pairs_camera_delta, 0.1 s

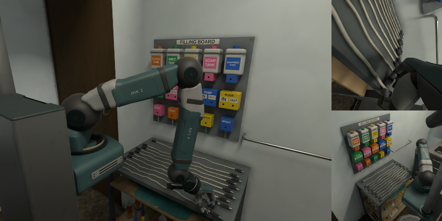R 178 409 728, 28 96 -9, 75 -16 64, 0, tips 17 33 108, 20 49 107, 6 44 71. Base. Camera 591, 3 -96 -28

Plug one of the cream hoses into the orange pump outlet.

position x=+1 y=-9 z=-4 rotation rx=-0.3 ry=+0.2 rz=+0.0 grip=+1 thumb thumb_x=+2 thumb_y=+19 thumb_z=-11 index index_x=+3 index_y=-12 index_z=-9 middle middle_x=+0 middle_y=+0 middle_z=-2 | base forward=+0 left=+0 turn_left=+0.0
